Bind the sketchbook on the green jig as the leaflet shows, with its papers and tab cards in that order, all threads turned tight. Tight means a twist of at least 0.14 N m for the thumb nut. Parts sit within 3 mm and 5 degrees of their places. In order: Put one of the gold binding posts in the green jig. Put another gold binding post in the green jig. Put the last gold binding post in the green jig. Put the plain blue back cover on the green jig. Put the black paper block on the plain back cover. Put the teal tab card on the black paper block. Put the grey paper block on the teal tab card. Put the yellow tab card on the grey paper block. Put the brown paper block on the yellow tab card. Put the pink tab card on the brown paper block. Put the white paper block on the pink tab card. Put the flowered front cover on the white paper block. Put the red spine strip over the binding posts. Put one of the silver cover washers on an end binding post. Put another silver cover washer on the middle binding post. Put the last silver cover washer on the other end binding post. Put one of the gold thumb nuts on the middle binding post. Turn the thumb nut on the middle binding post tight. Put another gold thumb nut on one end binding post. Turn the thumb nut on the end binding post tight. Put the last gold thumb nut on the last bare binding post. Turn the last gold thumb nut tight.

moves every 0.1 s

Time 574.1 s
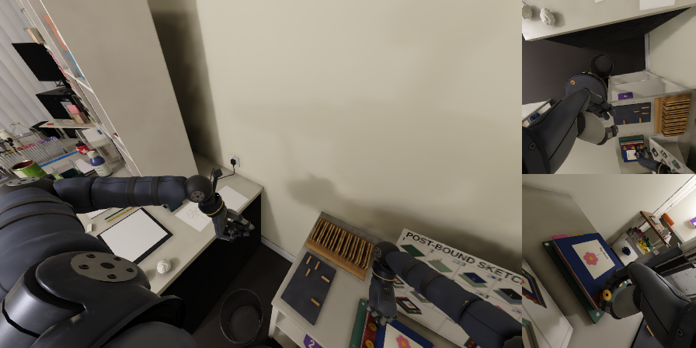C540 R599686292500600500482500402017t515531625i524562625m506563625r490541566l479539560e607597253 L489625333587549490548413495017t515469625i524438626m506437625r490460566l479461560e386565309

Rt501514495i499495498m500494497r500500497l501500497
Rt501518494i499492498m500492497
R500500499500502500500r500500497l501500497
R500499499500510500500t500515495i499492498m499491497r500500497l501500497
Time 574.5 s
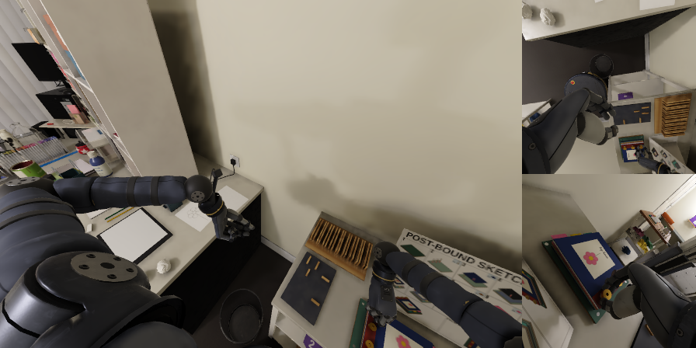C540 R599686292500600500479500402013t516533624i524561625m507562625r490541563l479539556e607597252 L489625333587549490548413495017t515469625i524438626m506437625r490460566l479461560e386565309

R500500500500521500500t500512496i499494498m499493497
R500500500500536500500t500510497i499496498m499494497r500500497l500500498e506502490
R500500499500549500500r499500497l500500498
R500500499500555500500t502510497m500495498l500500498
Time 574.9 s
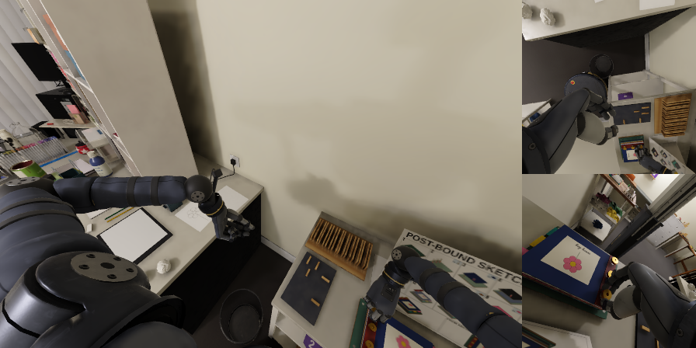C540 R599686292500600500427500432013t514533624i524561624m506562624r490540559l479539554e609598247 L489625333587549490548413495017t515469625i524438626m506437625r490460566l479461560e386565309

R500500499501557500500t502511497i499495499r500501497l500501498e520504461
R500500500501558500500t503513496i499494498m500494498r500501498
R500500500501558501500t503514495i499493498m500493497
R500500500501557501500t503515495m500492497r500501499l500501499e517499447
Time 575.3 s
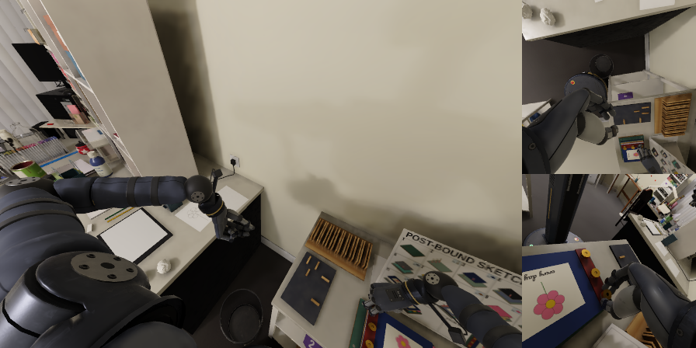C540 R599686292500600500401500512012t514534623i524561625m506561624r490541557l479540552e617600228 L489626333587549490548413495017t515469625i524438626m506437625r490460566l479461560e386565310

R500500500500556500500i498493498
R500500499500552500500r500501499l500501499
R500500499501546500500r499501499
R500500500501538500500e507489479
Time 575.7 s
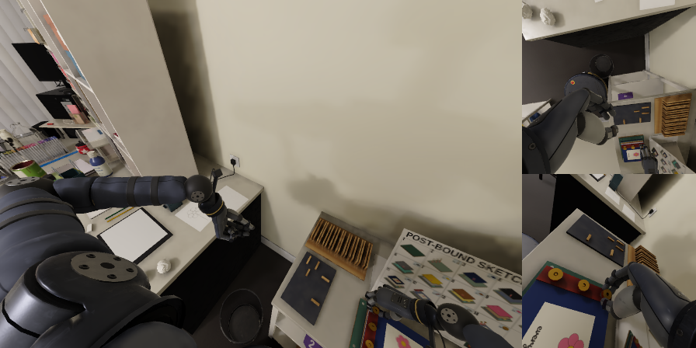C540 R599686292500600500435501576012t514534623i524561625m506561625r490542556l478541551e622597210 L489625333587549490548413495017t515469625i524438626m506437625r490460566l479461560e386565310

R499500500501532500500
R499500500500528500500e500499487
R499500500500526501500
R499500500500526501500
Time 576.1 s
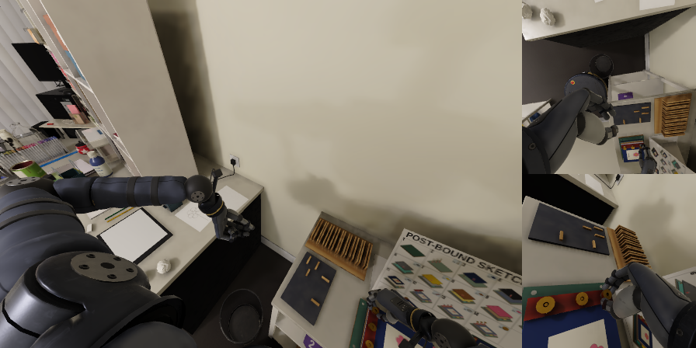C540 R599686292500600500472500596012t514534623i524561625m506561625r490542556l478541551e622596204 L489625333587549490548413495017t515469625i524438626m506437625r490460566l479461560e386565309

R499500501500528500500
R499500501500530500500
R500499501500533500500
R500500501500537499500
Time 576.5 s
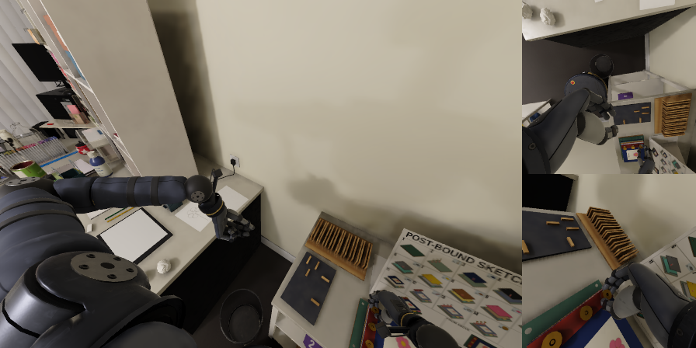C540 R599686292499600500518500598012t514534623i524561625m506561625r490542556l478541551e614607196 L489625333587549490549413495017t515469625i524438626m506437625r490460566l479461560e386565310

R500500501500542499500
R500500501500549499500
R501500501500555500500e449541515
R501500501499558500500
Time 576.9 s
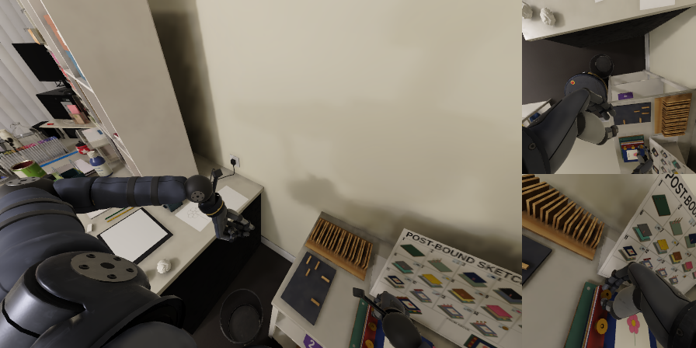C540 R599686292499600501574500568012t514533623i524561625m506561625r490542556l478541551e595624196 L489625333587549490548413495017t515469625i524438626m506437625r490460566l479461560e386565310

R501500501499559500500
R500500501499558499500e451521545
R500500500499556499500
R500500500499546500500
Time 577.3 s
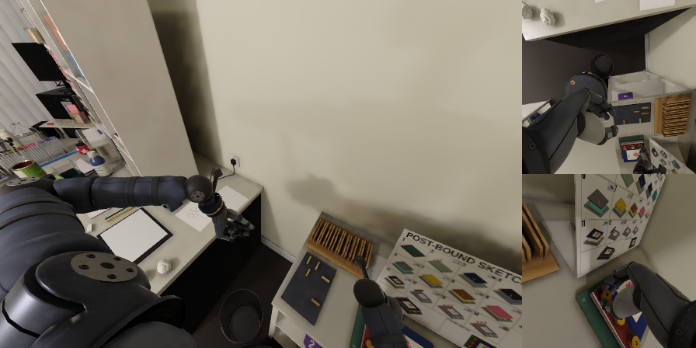C540 R599686292500600502598500480012t514533624i524561625m506561624r490542556l478541551e574634213 L489625333587549490548413495017t515469625i524438626m506437625r490460566l479461560e386565309

R500500500498533500500
R500499500499519500500
hold
hold
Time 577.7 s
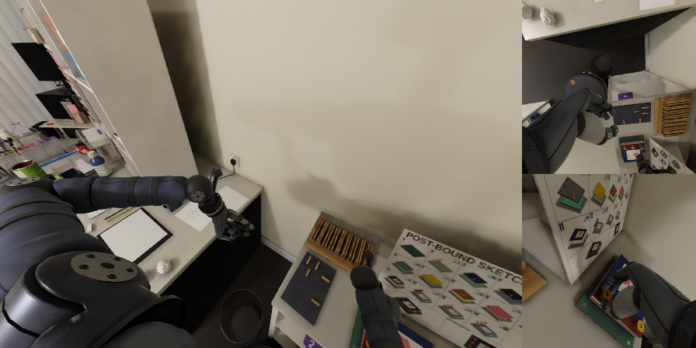C540 R599686292500600501590500457012t514533624i524561625m506561624r490542556l478541551e567635222 L489625333587549490548413495017t515469625i524438626m506437625r490460566l479461560e386565309

R500500499499498500500t502511497i499495498m500496498
R500500500499496500500t501503499i500498499m500499499
R500500500500490500500t500499500i500501500m500501500
R500500499500481500500t500498500i500502500m500502500e514500481
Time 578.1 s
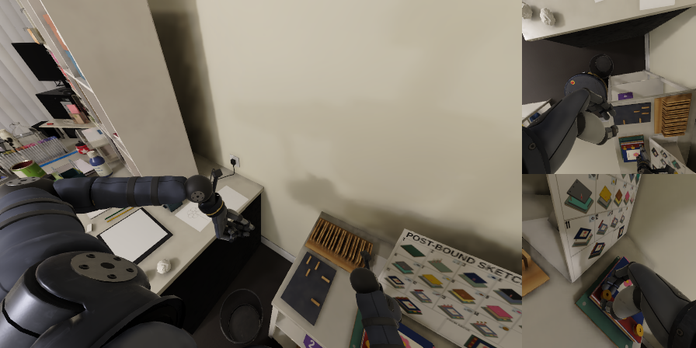C540 R599686292500600500595500468015t515531624i524562625m506562625r490542556l478541551e568635221 L489625333587549490548413495017t515469625i524438626m506437625r490460566l479461560e386565309

R500499499500468500500t500498500i500503500m500503500
R501500500500456501500
R500500499500448501500t500499500e541487456
R499500499500445500500
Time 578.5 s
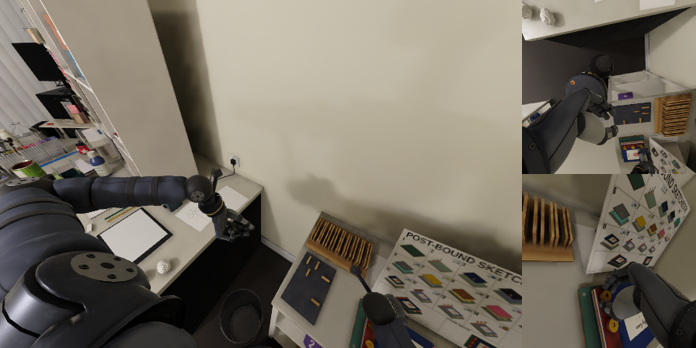C540 R599686292500600499594500535020t515529624i524564625m506564624r490542556l478541551e582632205 L489625333587549490548413495017t515469625i524438626m506437625r490460566l479461560e386565309

R499500499501445500500
R499500500500445501500e552464473
R500500500500446501500i500501500r500499502l500499501
R501500500501449501500t500499500m500501500r500499504l500499503
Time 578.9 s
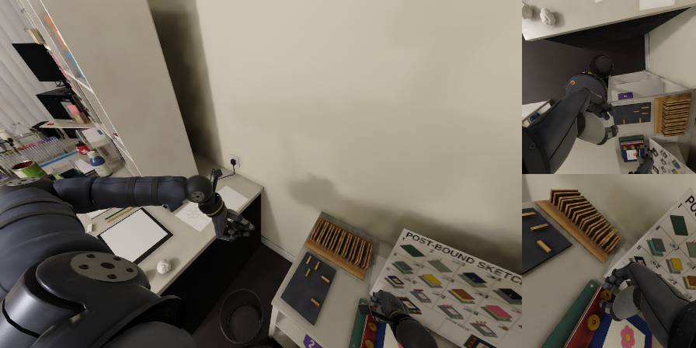C540 R599687292501600499539500592020t515529624i524565625m506565624r490542557l478541551e603618194 L489625333587549490548413495017t515469625i524438626m506437625r490460566l479461560e386565310

R500500500501455501500i500502501m501501501l501498506
R500499500500461501500m501501501r500499506
R501499500500465501500t500499500
R502499500501469501500m500501500r500499505l500500503
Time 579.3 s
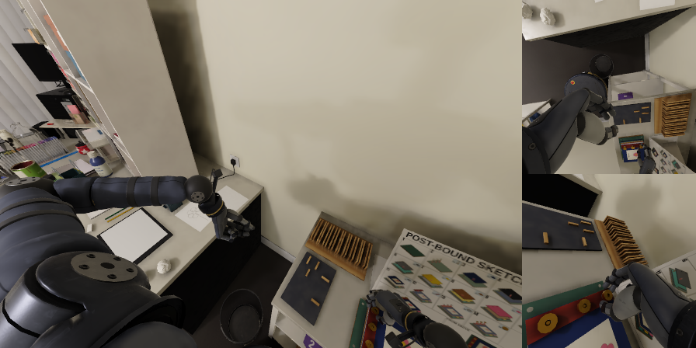C540 R599686292501600500482500598023t515528624i524566626m507566625r490540563l479539557e618602199 L489626333587549490548413495017t515469625i524438626m506437625r490460566l479461560e386565309

R502499501500472501500r500500502
R502499501500474500500r500500502
R502499501500475500500l501500501
R500500500500473500500
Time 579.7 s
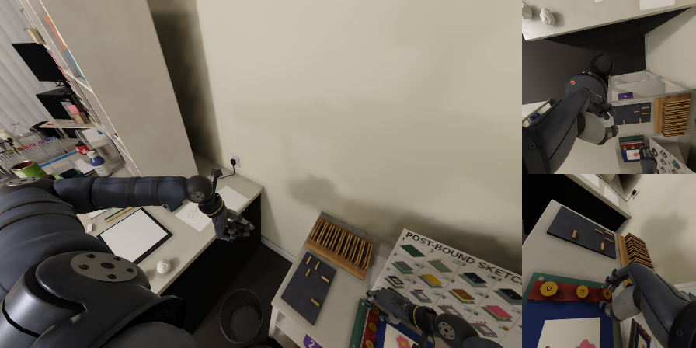C540 R599686292501600499446501584023t515528624i524566626m506567625r490540566l479539559e624594208 L489626333587549490548413495017t515469625i524438626m506437625r490460566l479461560e386565309

R499499501500470501500
R499500501500461501500
R499500501500452500500
R499499501501447500500
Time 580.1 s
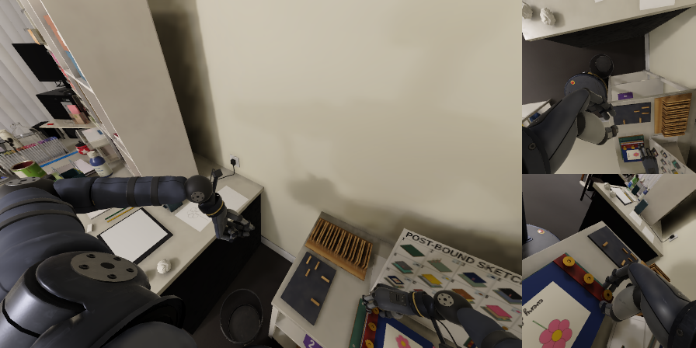C540 R599686292500600500411500545024t515528624i524566626m506567625r490540566l479539559e621598217 L489625333587549490548413495017t515469625i524438626m506437625r490460566l479461560e386565310

R500499501500445500500e488503549
R500500501500445500500
R501500501500445499500
R501500500499445499500e479496546
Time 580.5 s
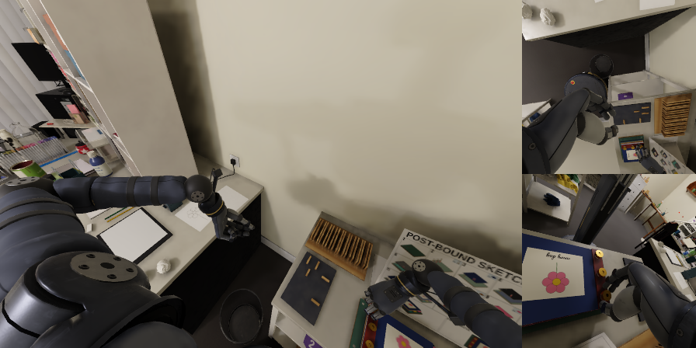C540 R599686292499600501411499455024t515528624i524566626m506567625r490540566l479539559e615599237 L489625333587549490549413495017t515469625i524438626m506437625r490460566l479461560e386565309

R501500500499445498500
R501500501500446498500
R500500500500450499500t500503501i500495500m500496500e488494524
R501500500500462499500i500494500m500495500
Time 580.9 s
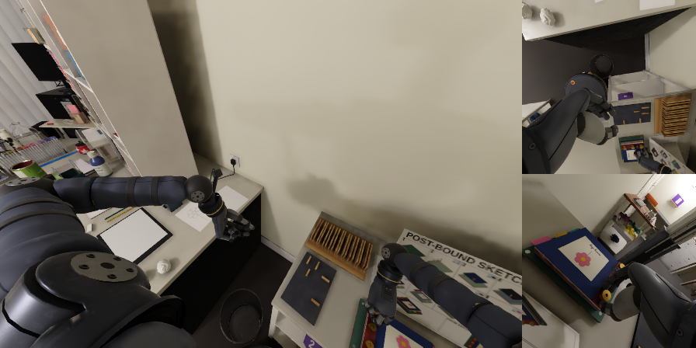C540 R599686292499600500466500406021t515529624i524564626m506565625r490540566l479539559e608597251 L489625333587549490548413495017t515469625i524438626m506437625r490460566l479461560e386565309

R501500500500475499500t500504500i500494500m500495500
R500500500500488499500t500501500i500498500m500499500
Rt501508498i499496499m500497499r500500499
Rt501515495i498493497m500494497r500500497l500500498
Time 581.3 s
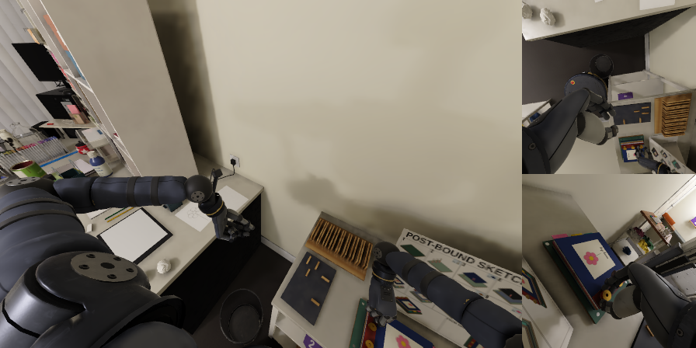C540 R599686292500600500482500402015t515531624i524561626m506562625r490540565l479539559e607596253 L489625333587549490548413495017t515469625i524438626m506437625r490460566l479461560e386565309

R501500500500500500500t502520493i498491496m499491496
Rt502518494r500500497l501500497
Ri499490497r500500497
R500500500500501500500l501501498
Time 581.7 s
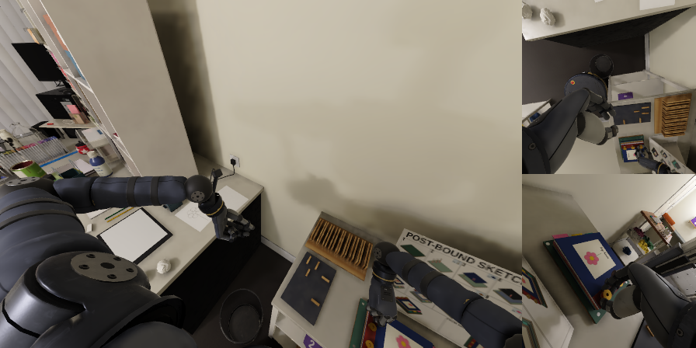C540 R599686292500600500482500402012t515533624i524560625m505561625r490540562l479539556e607596253 L489625333587549490548413495017t515469625i524438626m506437625r490460566l479461560e386565309

R500500500500508500500t501517495r500500497l500500498
R500500499500518500500l500500498
R500500499500532500500
R500500499500544500500t502515495r500501497l500501498
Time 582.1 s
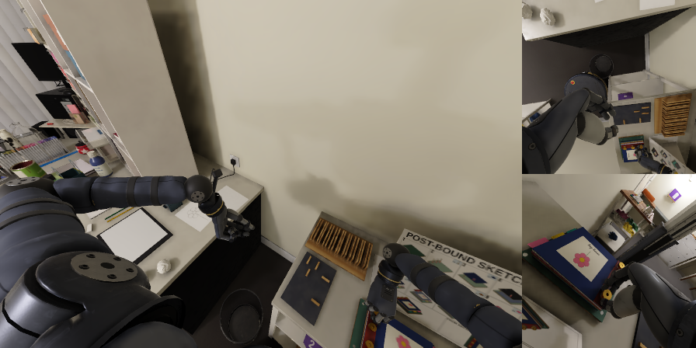C540 R599686292500600500448500415012t514533624i525560625m505561625r490540559l479539554e608597251 L489625333587549490548413495017t515469625i524438626m506437625r490460566l479461560e386565309

R500500500500551500500t502514495i498492497m501493497e515503475
R501500499500554500500t503513496m501494498l500501498
R500500500501554501500t503512496i498493498r500501499
R500500499501554501500r500501499l500501499e519501453
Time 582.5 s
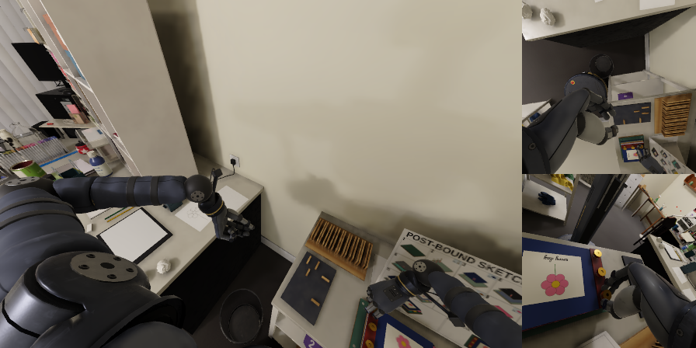C540 R599686292500600500402500479012t514533624i525560625m507561625r490541557l478541552e615599237 L489625333587549490548413495017t515469625i524438626m506437625r490460566l479461560e386565309

R500500499501555500500
R500500500501554500500m499494498r500501499l500501499
R500500500501552500500e512494455
R500500499501549500500t504511497
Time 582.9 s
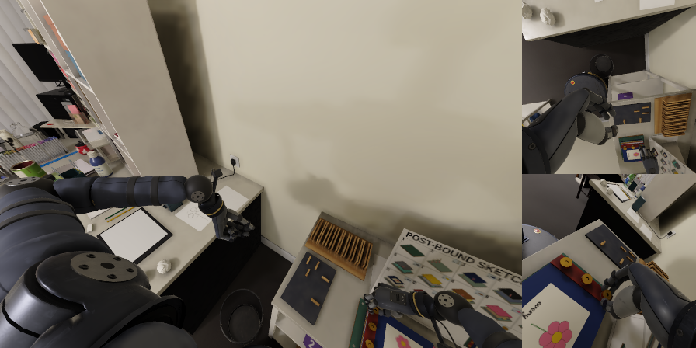C540 R599686292500600500412501548012t514533624i525560626m506561625r490542556l478542551e621598217 L489625333587549490548413495017t515469625i524438626m506437625r490460566l479461560e386565310

R500500499501542500500r499501500
R500501500500535500500t503511497
R500500500500528500500m500495498
R499500499501524500500
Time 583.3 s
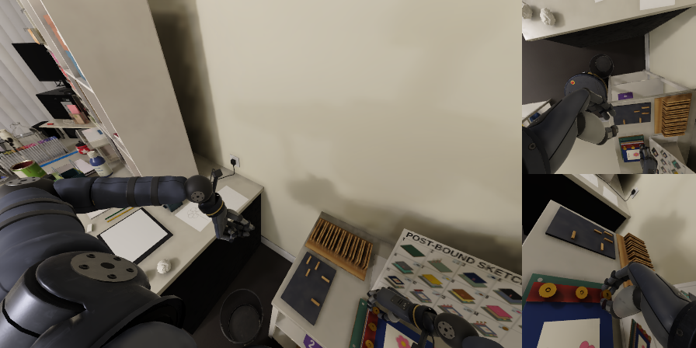C540 R599686292501600500454501589012t515533624i525560626m506561625r489543556l478542551e624594208 L489626333587549490548413495017t515469625i524438626m506437625r490460566l479461560e386565309

R499500500500524500500
R499500500500524501500t502509498i498494498m501497499
R499500500500525500500
R500500500500527500500t502510497m500496498
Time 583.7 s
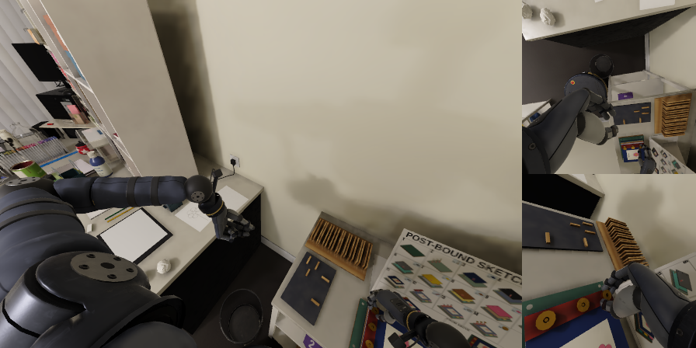C540 R599686292500600500490500599013t514532624i524560626m506561625r489543556l478542551e621599201 L489625333587549490548413495017t515469625i524438626m506437625r490460566l479461560e386565309

R500500500500530500500t502511497
R500500500500532499500
R500500501500538499500t503510497
R500500501500544500500
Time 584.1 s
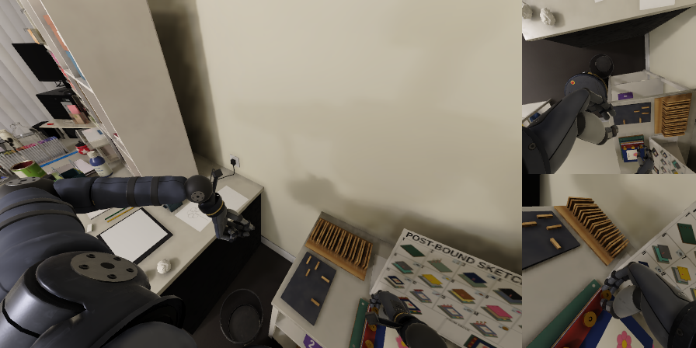C540 R599686292500600500533500594013t514532624i524560626m506561625r489543556l478542551e609612195 L489625333587549490548413495017t515469625i524438626m506437625r490460566l479461560e386565309

R500500500500549500500
R500500500500553499500e453538518
R500500501499555499500t502512496i498493497m500495498
R500500501499555499500i498492497
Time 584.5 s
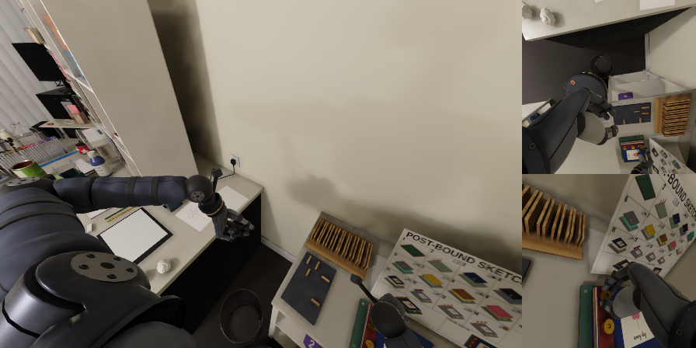C540 R599686292499600501594500534013t515532624i524560625m506560625r489543556l478542551e590628201 L489625333587549490548413495017t515469625i524438626m506437625r490460566l479461560e386565309

R500500501499554500500t502513496e456519543
R500500501499552500500t502515495i498492497
R500500501499542500500t503517495i498491497m500494498
R500500500499529499500m500494497
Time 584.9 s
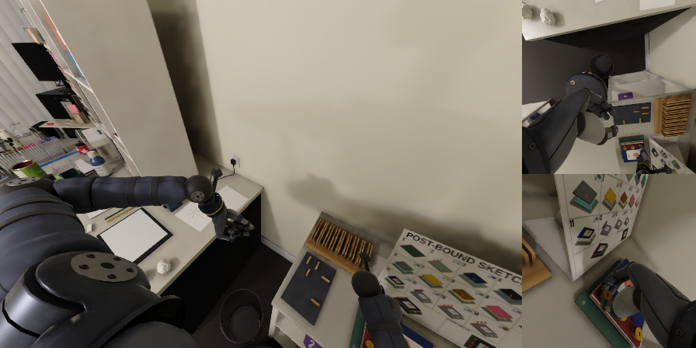C540 R599686292500600500594500466012t514533624i523560625m506561625r489543556l478542551e573634218 L489625333587549490548413495017t515469625i524438626m506437625r490460566l479461560e386565309

R500500500500516499500m500493497
R500500500500506500500
hold
hold
R500500500500499500500t503514496i499492497m500495498
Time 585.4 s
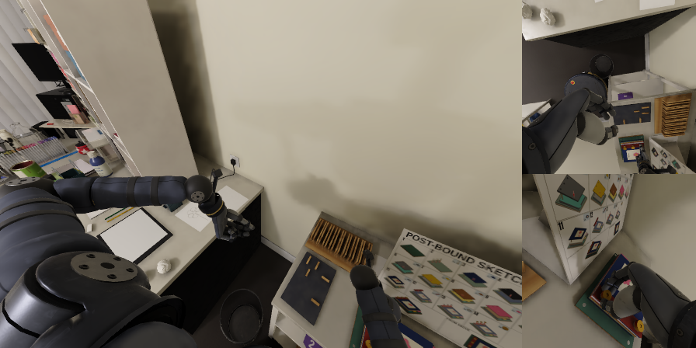C540 R599686292500600500590500457012t514533624i524560625m506560625r489543556l478542551e570634223 L489625333587549490548413495017t515469625i524438626m506437625r490460566l479461560e386565309

R500500500500498500500t501507498i499496499m500497499
R500500500500496500500t500499500i499500500m500501500
R500500500500489500500t500498500i500502500m500502500
R500500499500481500500t500497500i500503500m500503500e514499482
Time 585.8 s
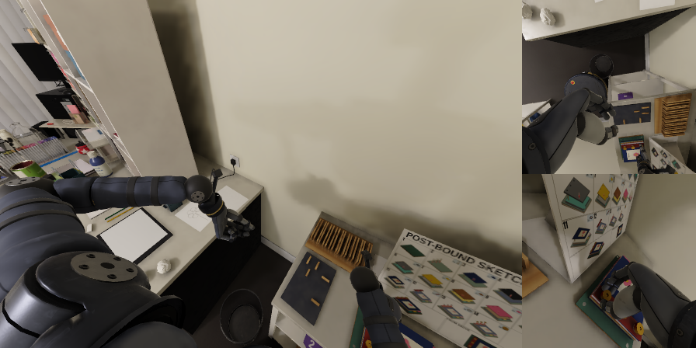C540 R599686292500600500593500465016t514531624i523561626m506562625r489543556l478542551e571634220 L489625333587549490548413495017t515469625i524438626m506437625r490460566l479461560e386565309

R500500499500467500500t500497500i500504500m500504500
R500500499500455500500
R500500499500448500500m500501500e542485457
R500500499501445501500i500502500r500500501l500500501
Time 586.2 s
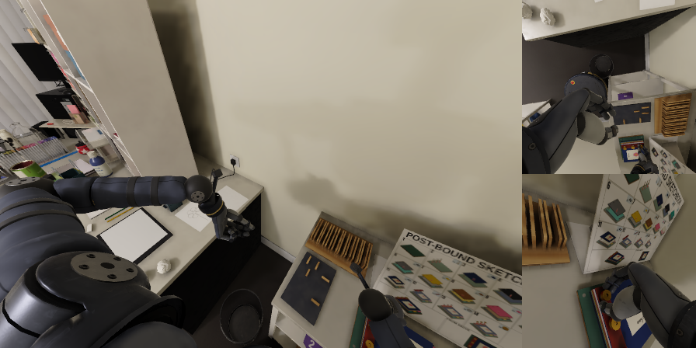C540 R599686292501600500597499526022t514528624i523565626m506565625r489543556l478542551e585630205 L489625333587549490548413495017t515469625i524438626m506437625r490460566l479461560e386565309

R500500500500445501500m500501500r500498503l500499504
R499500500500445500500r500499503l500499503e550464475
R499500500501446501500l501498505
R500500500501449501500r500500502l501498503
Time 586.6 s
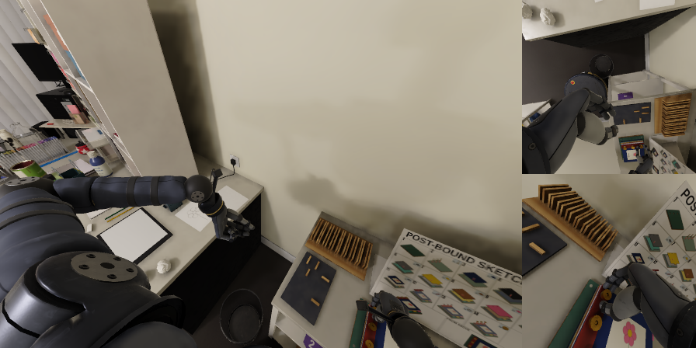C540 R599686292501600499547500589023t514528624i523566626m506566625r490542559l478540554e605616195 L489625333587549490548413495017t515469625i524438626m506437625r490460566l479461560e386565310

R501499500500454501500
R501499500500460501500r500500502l501500501
R501499500501466501500r500500502l501500501
R501500501501470501500l501500502
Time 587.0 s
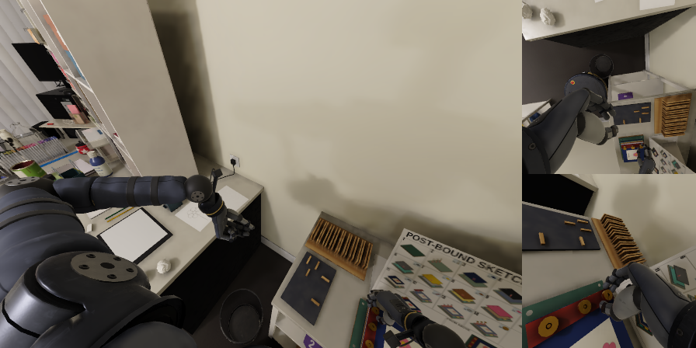C540 R598686292500600500486500599023t514528624i523566626m506566625r490542562l479539557e620600200 L489625333587549490548413495017t515469625i524438626m506437625r490460566l479461560e386565309

R502499501500474501500m501500500r500500502l500500502
R503499500500477500500r500500502
R503500501500478500500l500500501
R501500501500475500500r500500502
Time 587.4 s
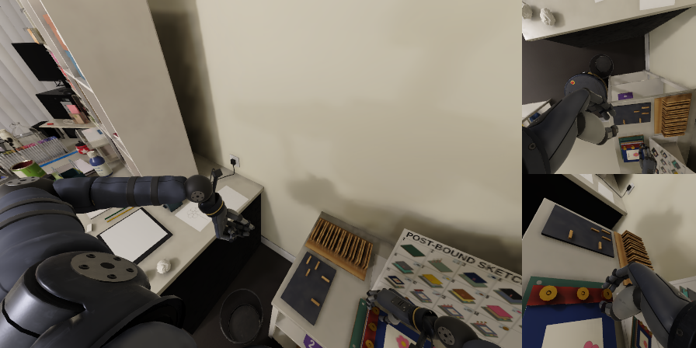C540 R599686292500600500452500588023t515528624i523566626m507566625r490542564l478539559e625592209 L489625333587549490548413495017t515469625i524438626m506437625r490460566l479461560e386565309

R499499501500472500500r500499501
R498499500500464500500r500499501
R500500500500455500500r500499501
R500500501500448500500e489508540
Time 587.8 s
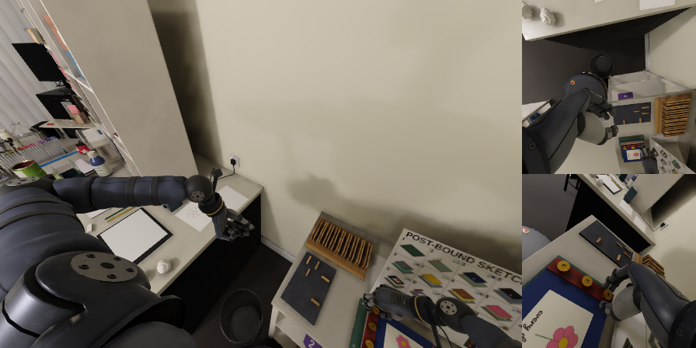C540 R599686292500600500413500550023t515528624i523566626m507566625r490541565l478539559e622596217 L489625333587549490548413495017t515469625i524438626m506437625r490460566l479461560e386565310

R500500502500445500500
R500500501500444500500
R500500500499444499500e482499551
R500500500499444499500
